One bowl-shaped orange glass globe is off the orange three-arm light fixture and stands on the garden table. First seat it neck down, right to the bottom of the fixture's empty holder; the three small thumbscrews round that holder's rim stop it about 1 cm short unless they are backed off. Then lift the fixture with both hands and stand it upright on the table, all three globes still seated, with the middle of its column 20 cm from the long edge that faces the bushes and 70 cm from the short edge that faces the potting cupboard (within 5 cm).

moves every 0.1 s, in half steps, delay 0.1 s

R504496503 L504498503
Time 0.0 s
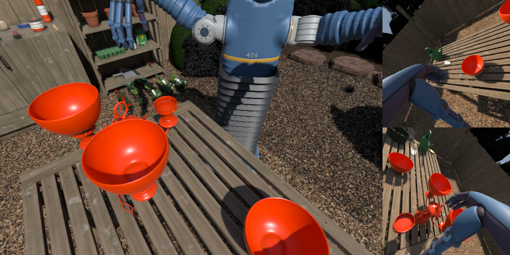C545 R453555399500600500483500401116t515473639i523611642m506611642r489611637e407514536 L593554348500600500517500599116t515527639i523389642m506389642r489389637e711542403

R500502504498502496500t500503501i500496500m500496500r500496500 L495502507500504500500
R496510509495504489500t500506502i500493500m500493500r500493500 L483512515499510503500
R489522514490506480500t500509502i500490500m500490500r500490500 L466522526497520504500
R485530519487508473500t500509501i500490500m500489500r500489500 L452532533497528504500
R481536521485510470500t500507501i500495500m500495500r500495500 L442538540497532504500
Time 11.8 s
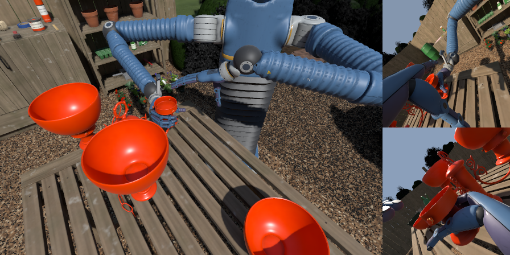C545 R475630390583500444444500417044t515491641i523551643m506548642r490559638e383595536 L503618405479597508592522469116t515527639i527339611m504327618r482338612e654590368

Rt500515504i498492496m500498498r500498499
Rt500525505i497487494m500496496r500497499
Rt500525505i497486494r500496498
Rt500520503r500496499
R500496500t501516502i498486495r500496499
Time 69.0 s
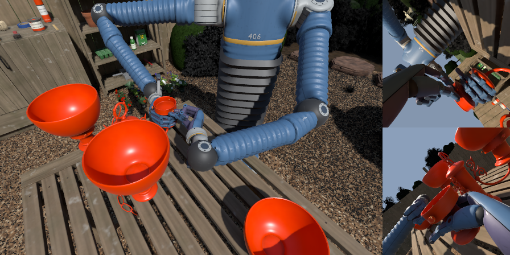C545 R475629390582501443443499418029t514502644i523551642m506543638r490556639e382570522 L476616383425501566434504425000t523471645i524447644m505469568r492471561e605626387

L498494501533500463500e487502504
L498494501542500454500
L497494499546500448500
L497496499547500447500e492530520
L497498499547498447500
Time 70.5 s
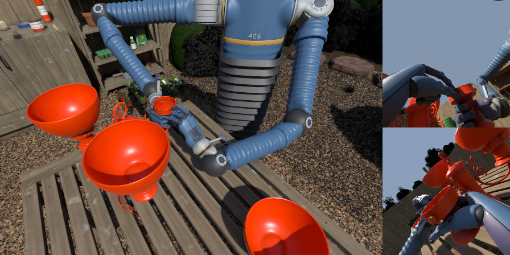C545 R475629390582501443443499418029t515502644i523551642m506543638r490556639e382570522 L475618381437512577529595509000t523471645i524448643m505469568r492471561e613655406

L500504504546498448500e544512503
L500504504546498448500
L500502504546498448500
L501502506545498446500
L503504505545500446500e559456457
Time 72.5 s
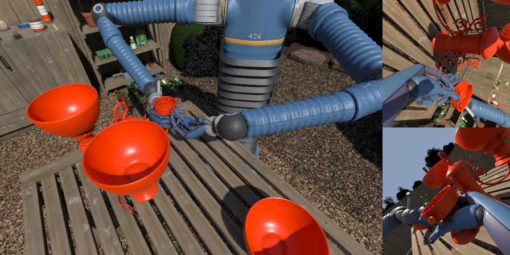C545 R475629390582501443443499418029t515502644i523551642m506543638r490556639e382570522 L477619384436488576532406512000t522472644i524448643m505469568r492471561e640586372

L503490505546502448500t501495500e454494498
L503492505546502448500e452518502
L502490504546502448500e449534505
L502492504547502447500t502501500e448540508
L502492504547502447500t503501500e446538509
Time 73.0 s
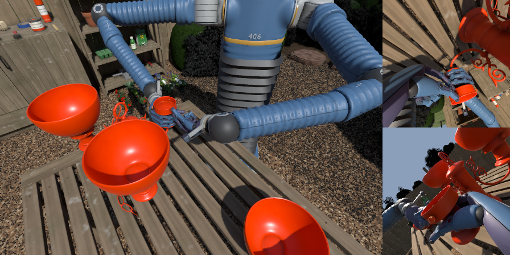C545 R475629390582501443443499418029t515502644i523551642m506543638r490556639e382570522 L478618384431489571486405471000t522471644i524448643m505469568r492471561e631589372

L502492504547502447500t503501500e443542511
L500488504545502451500e445530510
L500490504538502459500t500499500i500501500e454512507
L500490504528502470500t498498500e462516508
L501494502517502485500e472520507
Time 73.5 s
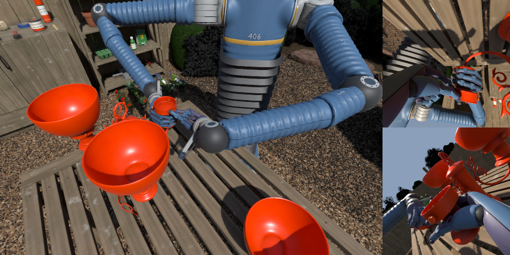C545 R475629390582501443443499418029t515502644i523551642m506543638r490556639e382570522 L477617384427493568453434442000t524472644i524449643m505469568r492471561e621595374

Lt497498500
Lt497498500
L502494504t497497500
hold
Lt501509500i500490500
Lt503515500i499491499
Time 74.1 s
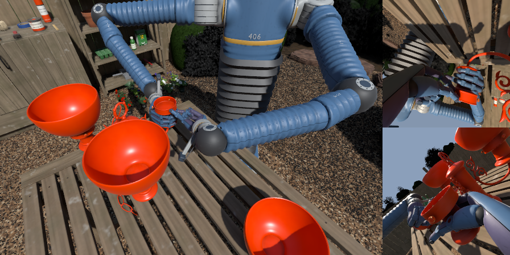C545 R475629390582501443443499418029t515502644i523551642m506543638r490556639e382571522 L477617384427492568451437440000t520472644i524447643m505469568r492471561e621596374

Lt505518500i498491499
Lt502504500i499488500
Lt500495500i501492502
Li501500501
Lt499495500i501505500
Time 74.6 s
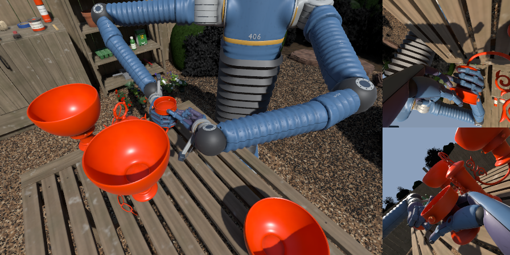C545 R475629390582501443443499418029t515502644i523551642m506543638r490556639e382570522 L477617384427492568451437440016t524482645i524433643m505469568r492471561e620596374

Li499505499
Li499505498
Lt500499500i499506498
Li499504499
Li500499500
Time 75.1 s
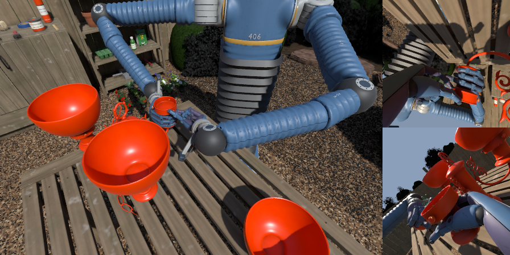C545 R475629390582501443443499418029t515502644i523551642m506543638r490556639e382570522 L477617384427492568451437440007t523478645i523442641m505469568r492471561e620596374

Li500497501
L503496501496500502500
L503498501486500516500i501496501
L504498503471500532500i501498501
L504502503454500552500i500499500
L504502500440500568500i500501500
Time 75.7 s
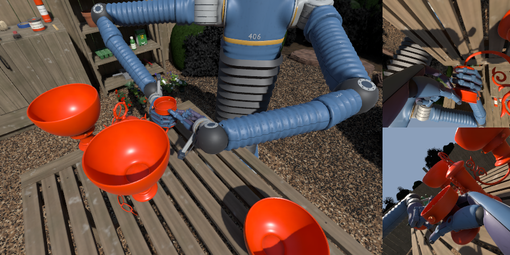C545 R475629390582501443443499418029t515502644i523551642m506543638r490556639e382570522 L477617384429490570462422451010t523478645i524437643m505469568r492471561e625598374

Ri499490496r499496498 L504504500433500576500e553538507
L504504498432498579500
L502502499432498579500
L499504498433498576500e539576525
Rt502513502i498490497r499497499 L499502498433498576500
